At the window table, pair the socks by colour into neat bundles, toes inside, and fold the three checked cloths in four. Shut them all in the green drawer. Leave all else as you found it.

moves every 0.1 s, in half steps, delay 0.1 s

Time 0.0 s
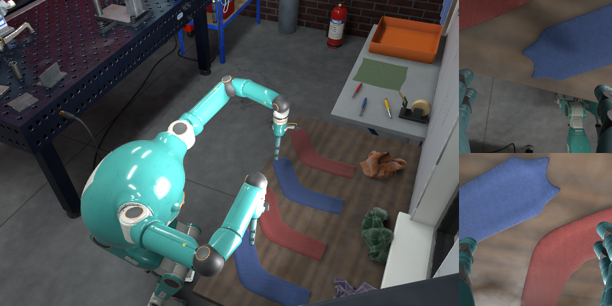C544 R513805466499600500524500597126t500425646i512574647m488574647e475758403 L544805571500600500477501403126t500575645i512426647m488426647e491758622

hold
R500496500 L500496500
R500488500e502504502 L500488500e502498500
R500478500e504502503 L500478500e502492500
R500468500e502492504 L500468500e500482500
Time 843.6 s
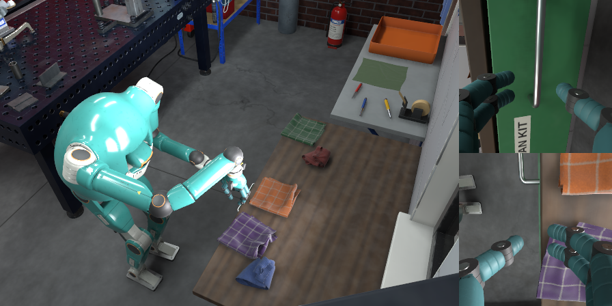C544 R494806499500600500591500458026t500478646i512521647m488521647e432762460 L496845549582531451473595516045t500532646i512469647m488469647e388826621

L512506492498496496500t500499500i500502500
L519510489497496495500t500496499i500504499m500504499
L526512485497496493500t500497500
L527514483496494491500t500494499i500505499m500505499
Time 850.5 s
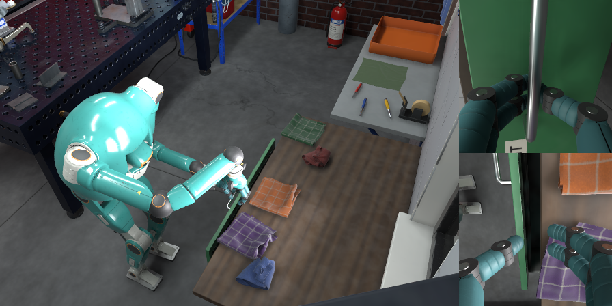C544 R495806499500600500591500458026t500478646i512521647m488521647e432762460 L498851548587521456481598509000t500504642i512498644m488498643e383827608

L459498522
L457498522
L457498521
L457498522m500512494
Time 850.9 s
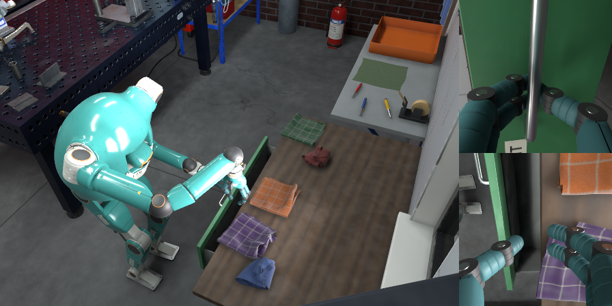C544 R495806498500600500591500458026t500478646i512521647m488521647e432762460 L489851552587521456481598509000t500504642i512498644m488498644e375824612

L459498522
L459498522
L459500522
L459500522
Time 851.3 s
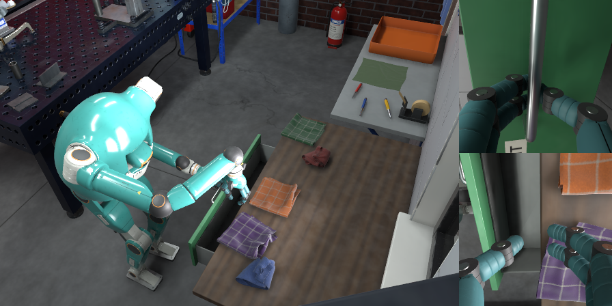C544 R495806498500600500591500458026t500478646i512521647m488521647e432762460 L480851556587521456481598509000t500504642i512498644m488498644e366820615

L457500522
L457500522
L457500522
L461500521t500483490
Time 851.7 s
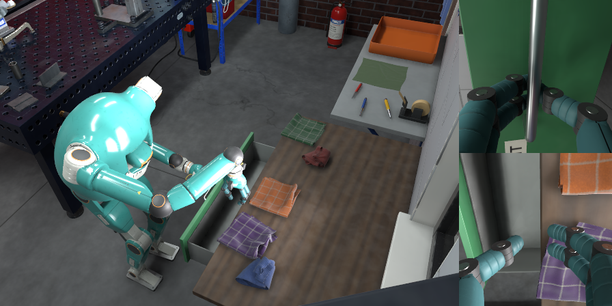C544 R494806498500600500591500458026t500478646i512521647m488521647e432762460 L471851561587521456481598509000t500503642i512498644m488498644e359815618

L467500518
L476500514
L486500507
hold
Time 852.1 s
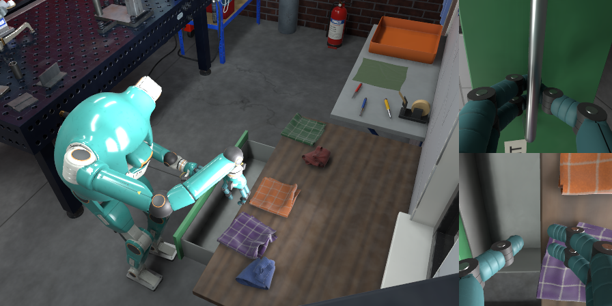C544 R494806499500600500591500458026t500478646i512521647m488521647e432762460 L465851564587521456481598509000t500503642i512498644m488498644e353810620

hold
L493500503
L486500507t500484491i500512494
L477500513
L472500516
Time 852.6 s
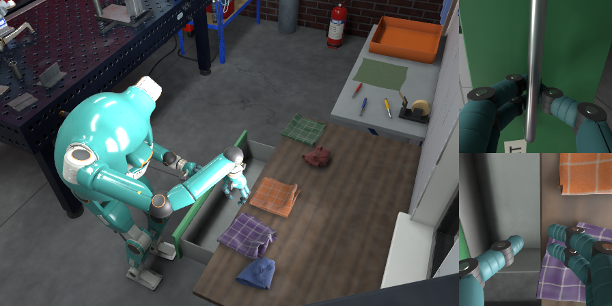C544 R495806498500600500591500458026t500478646i512521647m488521647e432762460 L464851564587521456481598509000t500503642i512498644m488498644e352809620

L470500516
L470500516
L470500516
L472500516i500513494
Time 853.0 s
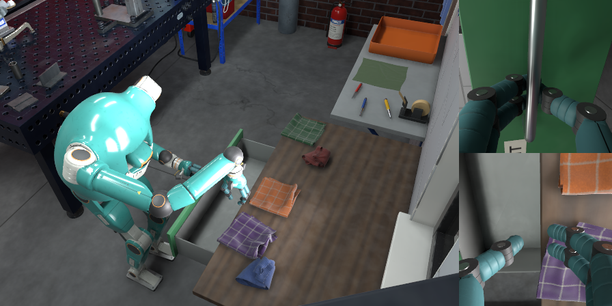C544 R494806498500600500591500458026t500478646i512521647m488521647e432762460 L458851567587521456481598509000t500503642i512498644m488498644e348805621

L476500514t500483490
L483500510
L489500505
Lm500513494
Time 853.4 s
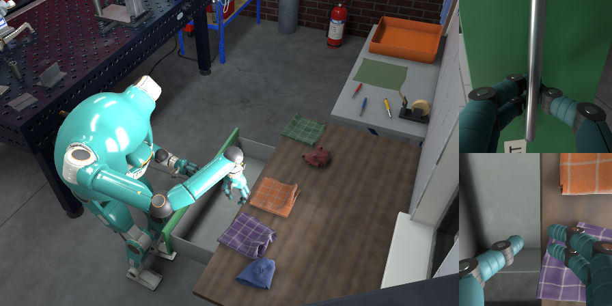C544 R494806499500600500591500458026t500478646i512521647m488521647e432762460 L453851570587521456481598509000t500503642i512498644m488498644e344801622

hold
hold
L495500503i500513493
L494500505
L490500507m500513493
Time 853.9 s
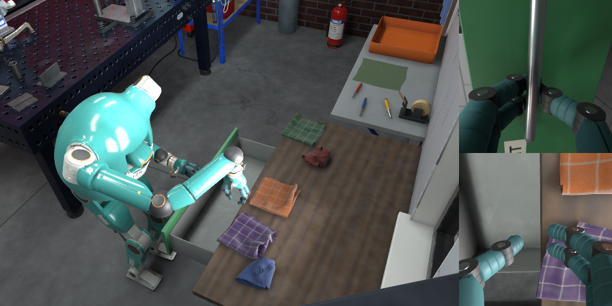C544 R495806499500600500591500458026t500478646i512521647m488521647e432762460 L453851570587521456481598509000t500503643i512498644m488498644e344801622

L486500507
L484500508
L486500509
L486500509
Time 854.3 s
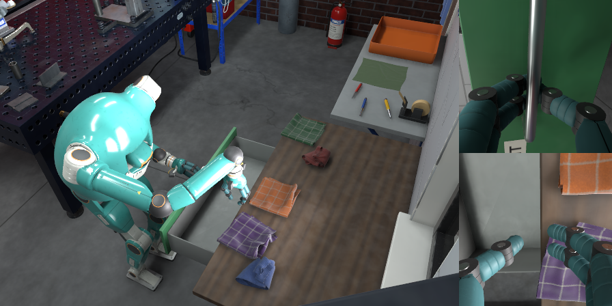C544 R494806499500600500591500458026t500478646i512521647m488521647e432762460 L450851571587521456481598509000t500503643i512498644m488498644e342799623

L484500508
L486500507
L491500504
L495500503
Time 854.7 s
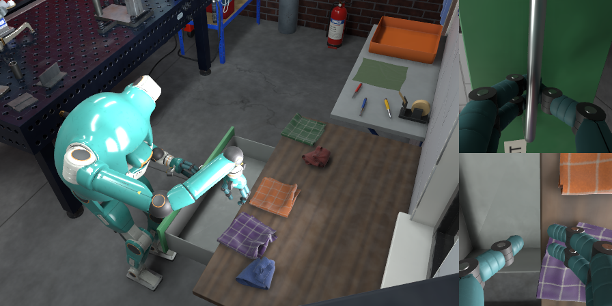C544 R494806499500600500591500458026t500478646i512521647m488521647e432762460 L447851572587521456481598509000t500503643i512498644m488498644e341797623

hold
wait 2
L496500502
L494500505
L488500508
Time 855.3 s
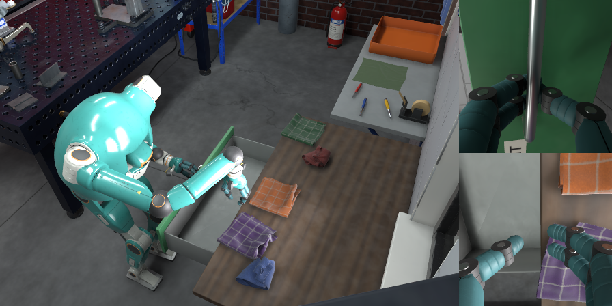C544 R494806499500600500591500458026t500478646i512521647m488521647e432762460 L447851573587521456481598509000t500503643i512498644m488498644e341797623

L486500507
L486500507
L486500509
L485500510
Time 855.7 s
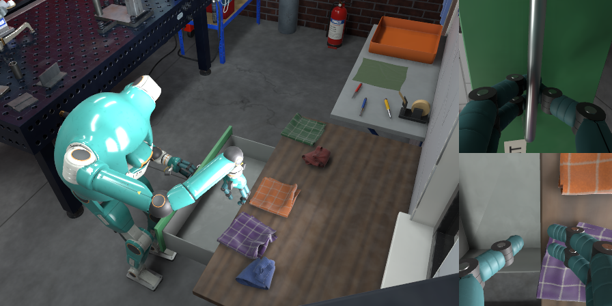C544 R494806499500600500591500458026t500478646i512521647m488521647e432762460 L445851574587521456481598509000t500502643i512498644m488498644e339795624

L484500508
L487500506
L492500506
hold
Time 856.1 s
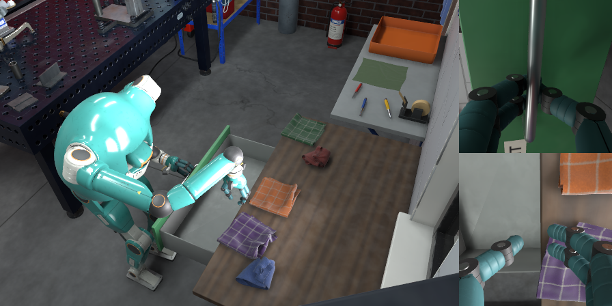C544 R494806499500600500591500458026t500478646i512521647m488521647e432762460 L442851575587521456481598509000t500502643i512498644m488498644e338793624

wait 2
Lt500494497i500504498m500504498
Lt500504502i500496502m500496502
Lt500507502i500493502m500493502
L498500501t500507502i500493502m500493502
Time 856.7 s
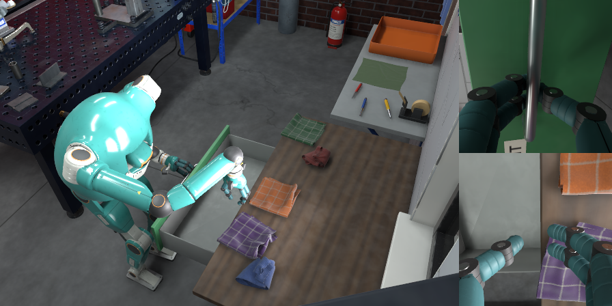C544 R494806499500600500591500458026t500478646i512521647m488521647e432762460 L441851575587521456481598509000t500505644i512496645m488496645e338792624

Li500495501m500495501
hold
Lt500505500i500495500m500495500
Lt500505500
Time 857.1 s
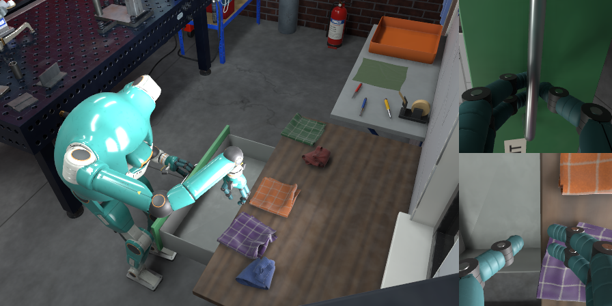C544 R494806499500600500591500458026t500478646i512521647m488521647e432762460 L441851576587521456481598509003t500510645i512490647m488491647e337792624

hold
hold
Lt500504500i500495500m500495500
hold
hold
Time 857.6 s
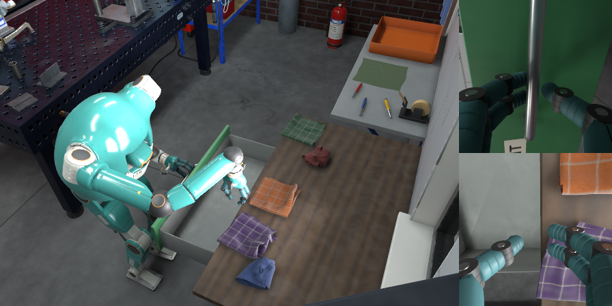C544 R494806499500600500591500458026t500478646i512521647m488521647e432762460 L441851575587521456481598509013t500516645i512486647m488486647e337792624

hold
Lt500505500i500495500m500495500
Li500496500
hold
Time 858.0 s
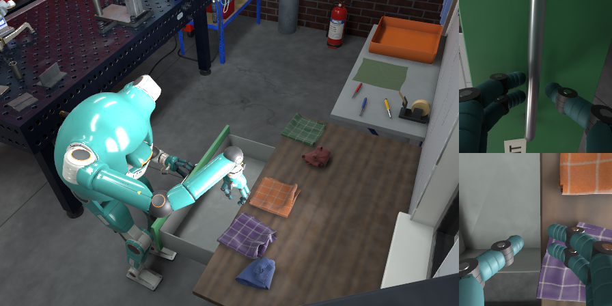C544 R494806499500600500591500458026t500478646i512521647m488521647e432762460 L441851575587521456481598509023t500520645i512480647m488481647e337792624

hold
Lt500504500i500495500m500496500
Lm500496500
hold
L500498500
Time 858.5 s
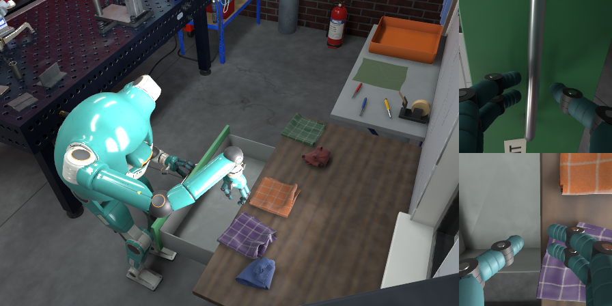C544 R494806499500600500591500458026t500478646i512521647m488521647e432762460 L441851575587521456481598509033t500525645i512476647m488476647e337792624

L496498502
L487498506
L481496511502502499500
L479496512
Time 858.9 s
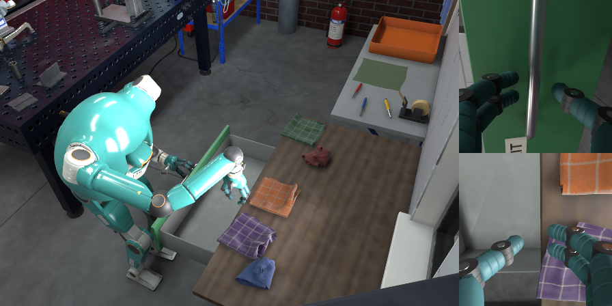C544 R494806499500600500591500458026t500478646i512521647m488521647e432762460 L440851576587521456481598509035t500526645i512474647m488474647e337791625

L479496512500502500500
L479496512500504500500
L483496510
L488498508
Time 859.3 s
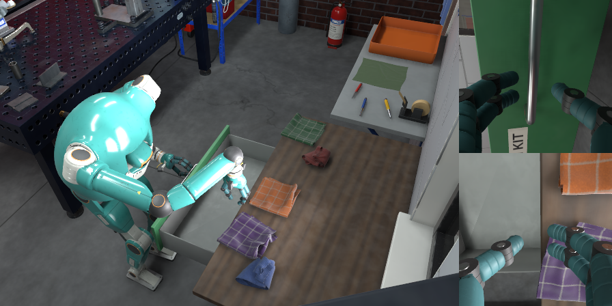C544 R494806498500600500591500458026t500478646i512521647m488521647e432762460 L435850579586521454482598510035t500526645i512474647m488474647e335787627

L492498506
hold
hold
hold
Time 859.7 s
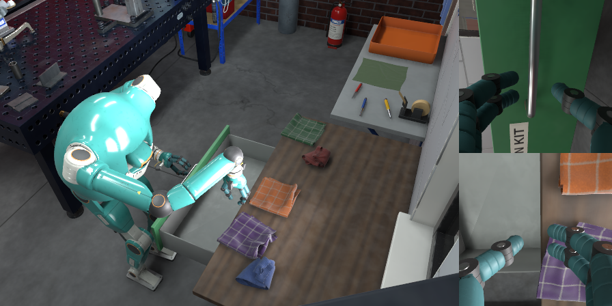C544 R494806499500600500591500458026t500478646i512521647m488521647e432762460 L433850580586521454482598510035t500526645i512474647m488474647e334785628

R502496486499500498500t500497500i500503500m500503500 L502492504500508500500
R504490471498500496500t500496500i500504500m500504500 L504484509500516500500
R507484455498500496500t500492500i500508500m500508500 L509472514500522500500
R508480443497500495500t500497500i500503500m500503500 L510464515500528500500
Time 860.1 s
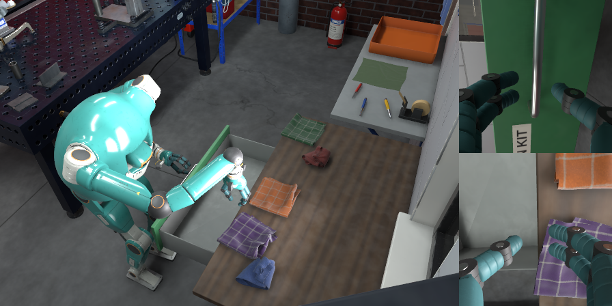C544 R495805495502600500591499458030t500476646i512523647m488523647e432762458 L434848581583521449482598511035t500526645i512474647m488474647e336785634

R508476437497500493500t500490500i500510500m500510500 L508462516500530500500e554474596
R508478438497500493500t500497500i500503500m500504500 L509462518500532500500e558470590
R509480440497500493500t500489500i500511500m500511500 L511462515500532500500e568468587
R509482440495500494500t500497500i500503500m500503500 L513460509500532500500
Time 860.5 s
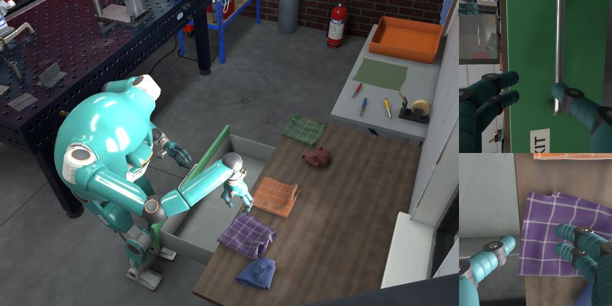C544 R497801482506600498591493458046t500468646i512531647m488531647e429759451 L435840584570521432485598515035t500526645i512474647m488474647e347779654

R507484441494500492500t500490500i500510500m500510500 L516460506503532501500
R508488443496500491500t500497500i500503500m500503500 L518464500503532501500
R507490444496500491500t500490500i500511500m500511500 L520464500503530501500
R507490444496500491500t500497500i500504500m500503500 L520462500503530501500
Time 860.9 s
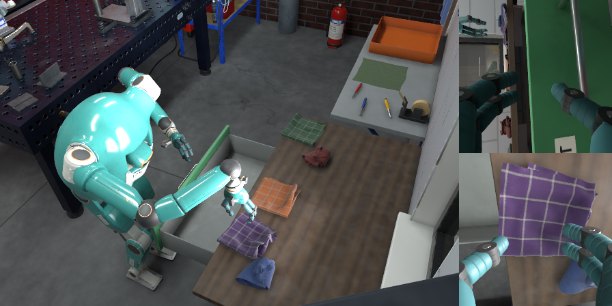C544 R499797470512599494590487459061t500460646i512538647m488538647e425757445 L438832585551523417488597520035t500526645i512474647m488474647e365771672

R507490444495500489500t500490500i500511500m500511500 L519462498503532501500
R507490446495500489500t500496500i500504500m500504500 L519462498504532500500
R507490446496500491500t500489500i500511500m500511500 L519464498505530502500
R507490446496500491500t500496500i500504500m500504500 L520464495504528503500
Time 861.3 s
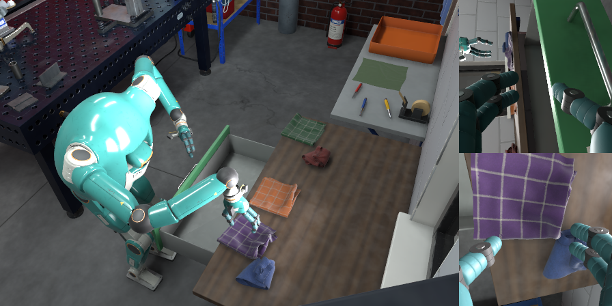C544 R501795457520598491589478459078t500452646i512547647m488547647e421756440 L442823585530526408493597525035t500526645i512474647m488474647e387761682

R509494454496500491500t500490500i500510500m500510500 L529468477505514502500
R508498461497500493500t500497499i500503499m500503499 L536472459510502502500
R509500467497500495500t500491499i500509499m500509499 L538474453512496503500
R510502464497502495500t500498500i500502500m500502500 L539474453512494503500
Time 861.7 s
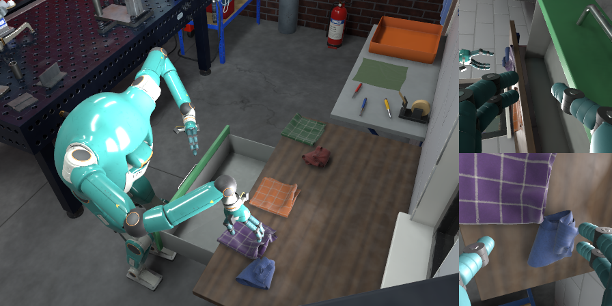C544 R503793447526596488587472460094t500444646i512555647m488555647e418755436 L448817580518531407494595531035t500526645i512474647m488474647e404753684

R511502464497500493500t500491500i500508500m500508500 L541474452512494501500
R509500467497500493500t500494500 L537476456512494501500
R506498480 L523484474
Re498492496
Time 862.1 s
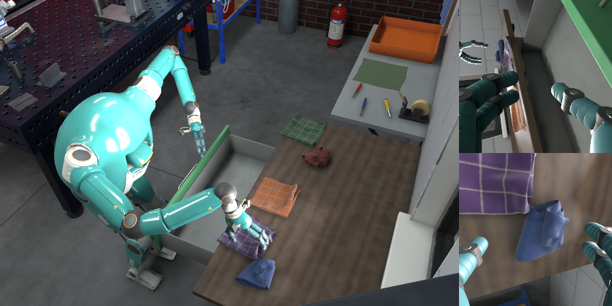C544 R506794439530594486586467461109t500436646i512562647m488562647e417756434 L457811570521540411491592539035t500526645i512474647m488474647e420750682

L500500500
Re500498500 Le506494499
hold
L502500499
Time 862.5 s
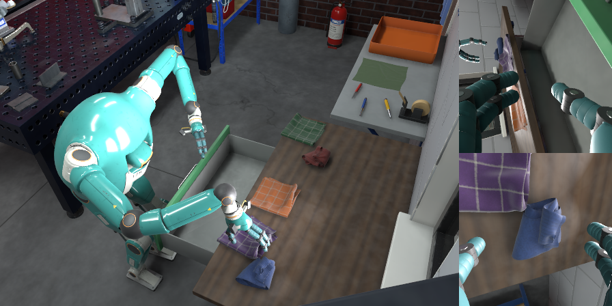C544 R506793439530594486586467461112t500435645i512563647m488563647e416755434 L458810569522541411490591539035t500526645i512474647m488474647e422750681

hold
Le505494497
L501500502
Le507492497
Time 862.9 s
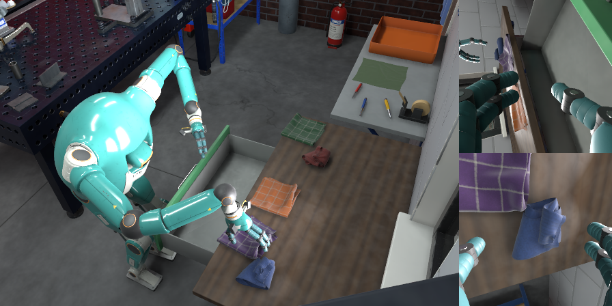C544 R506793439530594486586467461112t500435645i512563647m488563647e416755434 L458810569522541411490591539035t500526645i512474647m488474647e423749681

Le509492496
Le509492496
Le508490498
Le509492496
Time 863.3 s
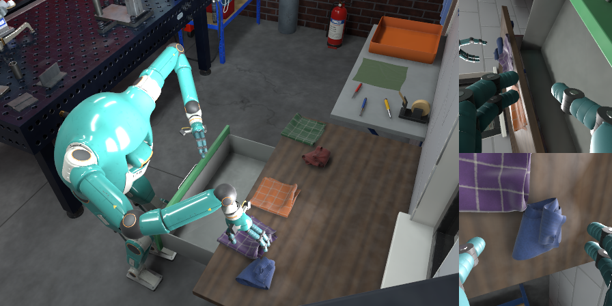C544 R506794439530594486586467461112t500435645i512563647m488563647e416755434 L458811569521541411490591540035t500526645i512474647m488474647e425747681

L502500499e512490497
Le515486495
Le519480493
L500500500500498500500e523478489
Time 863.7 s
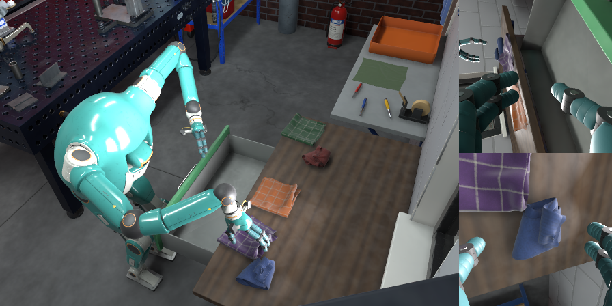C544 R506793439530594486586466461112t500435645i512563647m488563647e416755434 L458810569521541411490591540035t500526645i512474647m488474647e427744680

Le531470485
Le542464476
L501502502e546460471
Le544464468
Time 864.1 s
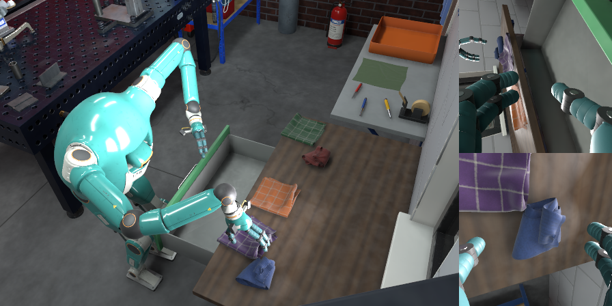C544 R506793439530594486586467461112t500435645i512563647m488563647e416755434 L458810569522541411490591539035t500526645i512474647m488474647e434738676

R501500497t500498500i500503500m500503500 L505498496502500499500e537470471
R503500488499500498500 L516492482504498500500e532480478
R507500477497500495500t500499500i500501500m500501500 L527482469507496501500e532480474
R508500474497500495500t500498500i500502500m500502500 L528480467510496502500e529478473
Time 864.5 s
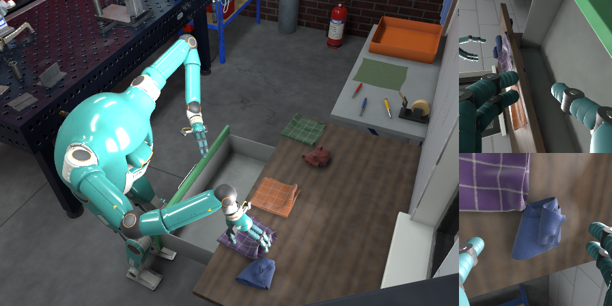C544 R506794438531594486585466461116t500433645i512566647m488566647e416755434 L460810567522542412490591541035t500526645i512474647m488474647e443731671

R507502477498500496500m500502500 L522486472508496503500e523486478
R504500485 L516490482
hold
L501498497500500500500
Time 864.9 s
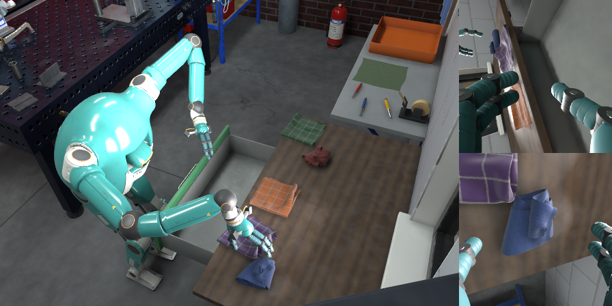C544 R508794433533593485584463461120t500431645i512568647m488568647e416754433 L465806562523547415487589545035t500526645i512474647m488474647e448728666

L500500500
hold
B505500500
B516500500
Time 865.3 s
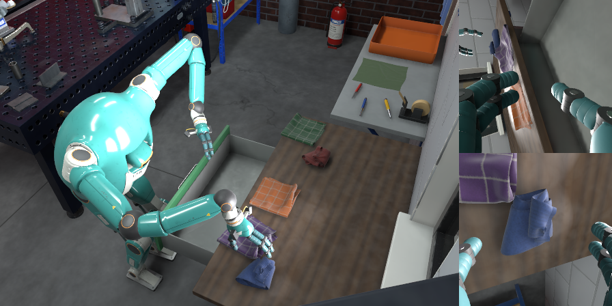C544 R508794433534593485584463461120t500431645i512568647m488568647e416755433 L465806561523547415488588545035t500526645i512474647m488474647e448728666

B526500500
R507506497500500500500 B528500500
B518500500
hold
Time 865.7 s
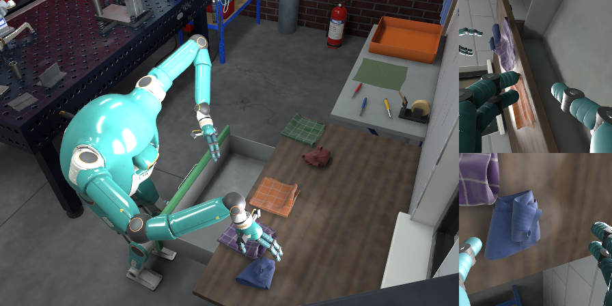C544 R516794429534593484584463461120t500431645i512568647m488568647e424755429 L474807557523547415487588545035t500526645i512474647m488474647e457728662

hold
hold
hold
hold
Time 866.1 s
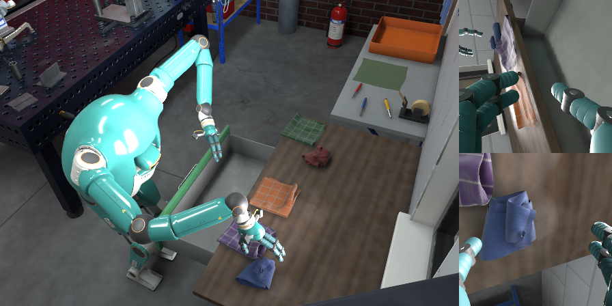C544 R517793429534593484584462461120t500431645i512568647m488568647e425755429 L474806557523546415488589545035t500526645i512474647m488474647e458728662

hold
hold
R497506499502502504500t500501500i500499500m500499500
R496514497503506507500
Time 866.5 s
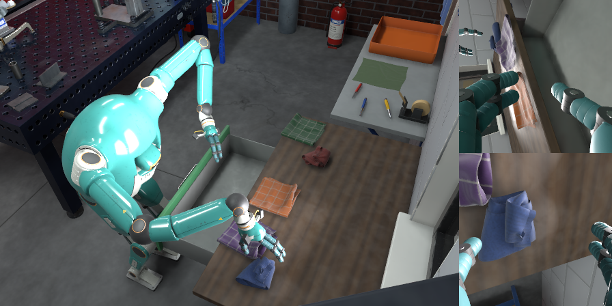C544 R517794428534593484584463461120t500431645i512568647m488568647e425755429 L474806557523547415488589545035t500526645i512474647m488474647e458728661

R496522495508508512500
R495526494510510515500
R493530494510510517500
R493530494510512517500
